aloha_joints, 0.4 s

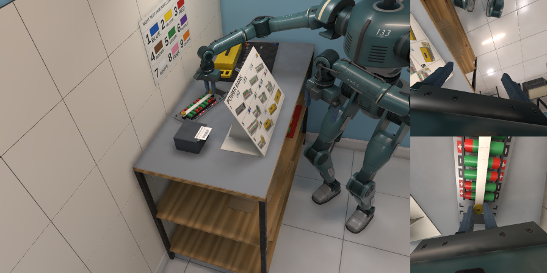R joints 64 57 -67 53 79 -83 142, 511 -531 48, 0 1 -100, 53 -85 -1, 20. L joints 87 26 -75 106 91 -104 79, 411 67 223, 0 0 -100, 0 100 0, 110. Torso joints 414. Base. Camera 1204 698 1044, -33 -66 -68, -83 55 -13
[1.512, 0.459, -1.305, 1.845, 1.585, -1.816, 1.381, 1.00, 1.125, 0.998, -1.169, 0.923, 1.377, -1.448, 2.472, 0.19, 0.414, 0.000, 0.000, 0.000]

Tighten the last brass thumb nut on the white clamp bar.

[1.513, 0.459, -1.304, 1.845, 1.586, -1.817, 1.381, 1.00, 1.131, 1.002, -1.181, 0.927, 1.381, -1.443, 2.908, 0.28, 0.414, 0.000, 0.000, 0.000]
